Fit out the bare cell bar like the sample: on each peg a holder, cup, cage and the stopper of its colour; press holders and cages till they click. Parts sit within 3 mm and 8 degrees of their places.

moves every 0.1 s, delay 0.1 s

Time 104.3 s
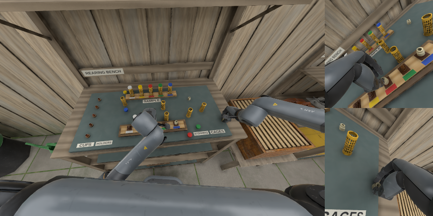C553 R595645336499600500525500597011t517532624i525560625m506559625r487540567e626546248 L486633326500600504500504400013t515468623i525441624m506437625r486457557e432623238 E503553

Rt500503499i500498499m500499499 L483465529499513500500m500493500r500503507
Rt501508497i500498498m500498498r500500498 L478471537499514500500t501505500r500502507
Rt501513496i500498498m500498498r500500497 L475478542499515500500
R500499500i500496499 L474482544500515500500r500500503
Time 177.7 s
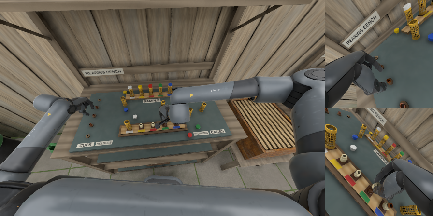C553 R502633328499600499465500594008t516535623i525559625m506560624r486542557e593548299 L387636347501600499501499400018t517478624i526430625m506456575r487459567e385594234 E503553

R502503497 L501518500i500503499
R502505497501500500500 L500521500t500493499i499507498m500500499r500500499
R501507499t502506499 L500518499t500496500i500502500m500500501r500501500
R500507500 L500514500t500497500i500503500m500500499r500501500
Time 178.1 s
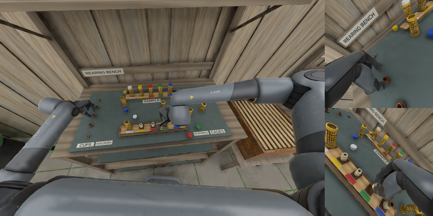C553 R502634327499600501465499594008t516535623i525559625m506560624r486542557e593549299 L388643347501600499501499400013t517474624i525434624m506456574r487459566e387596234 E503553

R500506500 L500510500t500500501i500499501m500500501r500500501
R500506500 L500505500t500498500i500502500m500499500
R500506500 Lt500501500i500499500m500500501
R500504500
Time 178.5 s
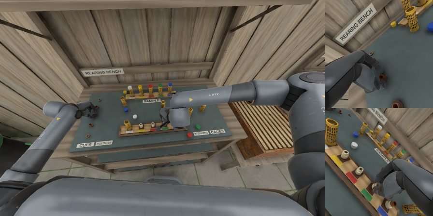C553 R502637327499600501465499594008t517534624i525559625m506559624r486542557e593551299 L388647347501600499501499400010t517472624i525436625m506456575r487460567e388598234 E503553

Rt500507497 Lt500501500
Rt501508497i500496498m500497499
Rt501509497i500495498m500496499
R501502500t501512496i500494497m500495498
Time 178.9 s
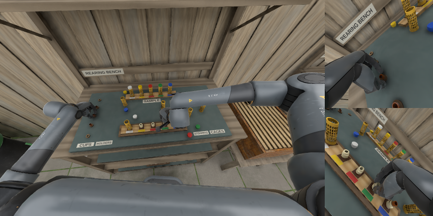C553 R502638327499600501465499594008t517535623i525559625m506559624r486542557e593551299 L387647347501600500501500400010t517472624i525435625m506456575r487460567e388598234 E503553

R501504500500498500500t502521492i499489496m500491496r500500501
R500508500500496500500t503526489i499487495m500488494
R500514500500494500500i499487495
R501519500500493500500m500487494r500500499
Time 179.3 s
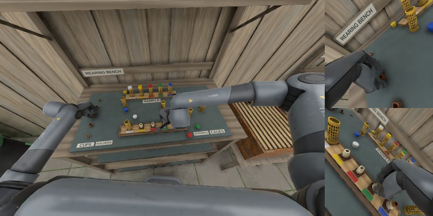C553 R502638327499600501462499592006t517536623i524558624m506559624r486542557e593551299 L387647347501600500501500400010t517472624i525435625m506456575r487460567e388598234 E503553

R501516501499500500500t504526489m500488494
R501514501498508499500 L500502502
R501508501498508499500
R501503501
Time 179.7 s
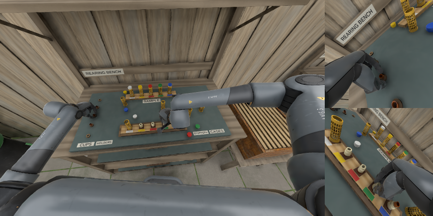C553 R502640328499600502462498592006t516535623i524556623m506559623r486542556e592553300 L387647347501600500501500400010t517472624i525435625m506456575r487460567e388598235 E503553

R501502501
hold
hold
R501502501
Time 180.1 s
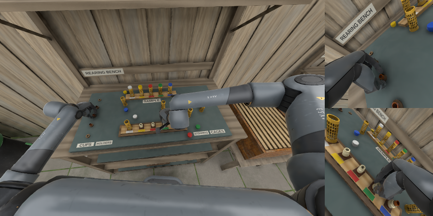C553 R502639327499600501465499594006t516535623i524556623m506559624r486542556e592553299 L388647347501600500501499400010t517472624i525435625m506456575r487460567e388598234 E503553

Rt503521492i499491497m500491496 Lt500496500i500502500
R501501501500501500500t501507498i500497499m500497499 Lt500494500i500504500
R501500501t500499500i500501500m500501500
R501500501500501500500t500499500i500501500m500501500 Lt500495500i500504500
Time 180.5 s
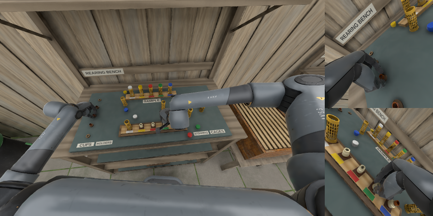C553 R502639327499600501465499594007t516535623i524557624m506560624r486542556e593553299 L388647347501600500501500400005t517469624i525437625m506456575r487460567e388598234 E503553

R501499501t500498500i500502500m500502500 Lt500500499i500504500
R501489501500501500500t500498500i500502500m500503500 Li499504500
R503477502t500494500i501506500m500506500r500499502 Lt500501500i499505500
R514470507499503500500t501489500i501512500m500511500r500499505 Lt501495499i500502499m500500499r500500499
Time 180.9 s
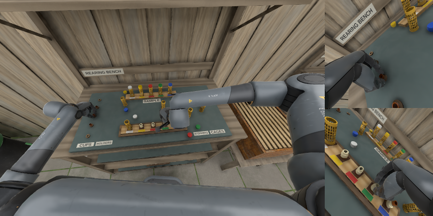C553 R502636327499600501466499594013t515532623i525560624m506562624r486542556e593552299 L388647347501600499501499400003t517468623i525441625m506456575r487460567e388598233 E503553

R527470512499506500500i501511501m500509501r500499505 Lt501491499i500505498m500500497r500500497
R538476518500507500500r500499506
R546483522500507500500r500499505 Lt501492498i500507497m500500497r500500497
R550491524499508500500i500501500r500499504 L501498501t501491498i499509497m500500497r500500497
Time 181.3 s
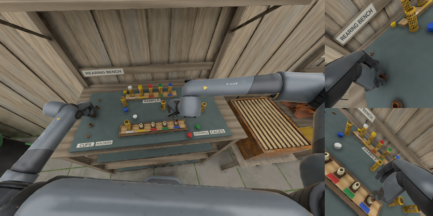C553 R515625333499600501474499597033t516522623i526571625m506572625r487541563e601543293 L388647347501600499501499400000t516466624i524442625m506456573r487460564e388598234 E503553

R549497524499508500500r500500503 L501494501m500500497r500500497
R544502521499507500500 L502486500m500500497r500500497
R538505518500507500500 L506478499
R527508513500505500500 L519476498t503491497m500500497r500500497
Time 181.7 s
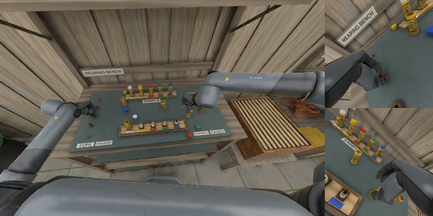C553 R535624343499600500485500599034t516521623i526572625m506572625r487540567e611538282 L388643347501600499501499400000t515465624i524443625m506456569r487460561e387597233 E503553

R517509508500504500500 L533476497
R508507504 L544480496m500500497r500499498
R503503501 L550485495
L552489494m500499498r500499499
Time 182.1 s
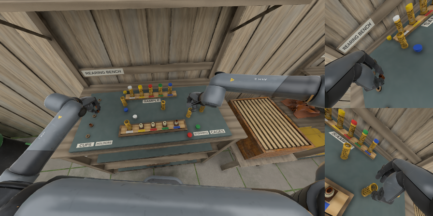C553 R541627346499600500490500600034t516521623i526572625m506572625r487540567e613539279 L404633345501600500501500400000t515465623i524443625m506456566r487459558e387597233 E503553

L552491494
L553493494
L553495493m500500499r500499499
L553497493
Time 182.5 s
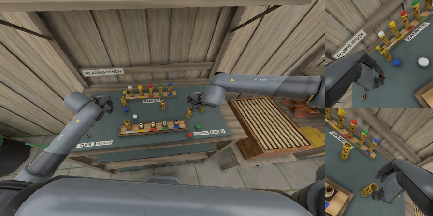C553 R541627346499600500490500600034t516521623i526572625m506572625r487540567e613539279 L426629342500600500501500400000t515465623i524443625m506455564r487458557e391601237 E503553

L552497493
L553498492
L553499491
L552500491
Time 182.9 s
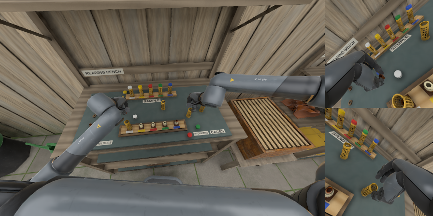C553 R541627346499600500490500600034t516521623i526572625m506572625r487540567e613539279 L449628339500600500501500400000t515465623i524443625m506455564r486458556e397607244 E503553

L552501490500500499500
L551502487
L548504484
L541505483e519508511
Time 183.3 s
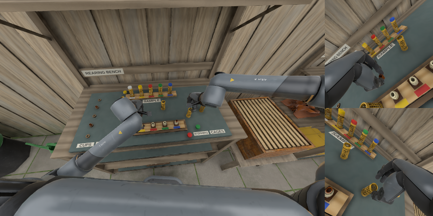C553 R541627346499600500490500600034t516521623i526572625m506572625r487540567e613539279 L471628334501600500501500400000t515465623i524443625m506455564r486458556e407613252 E503553

L533505483t504491498
L522506487500500500500
L513506492
L507505496
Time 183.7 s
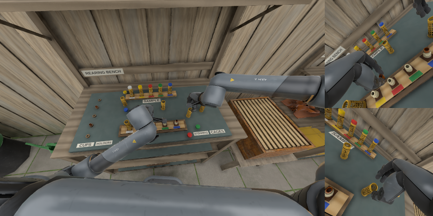C553 R541627346499600500490500599034t516521623i526572625m506572625r487540567e613539279 L484631327501600500501500400000t516465624i524443625m506455564r486458556e414616255 E503553

L504503498
hold
hold
hold
R499505501 L499502499
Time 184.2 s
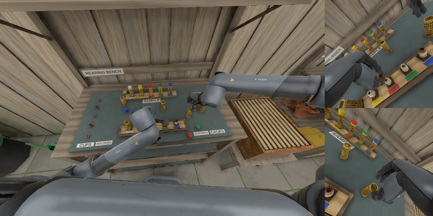C553 R541627346499600500490500599034t516521623i526572625m506572625r487540567e613539279 L486632326501600500501500400000t517465624i524443625m506455564r486458556e415617254 E503553

R498510501 L498505498
R499514501 L499506499
R500515500 L500506500
R500513500 L500505500
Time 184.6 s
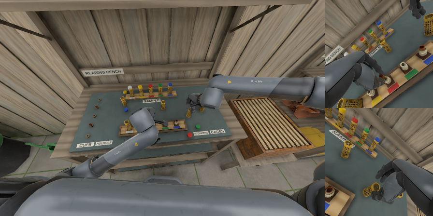C553 R541630346499600500490500600034t516521623i526572625m506572625r487540567e612541280 L485633326501600500501500400000t517465624i524443625m506455564r486458556e415616253 E503553

R500508500 L500504499
R500504500 L500504499
L500504500500501500500
hold
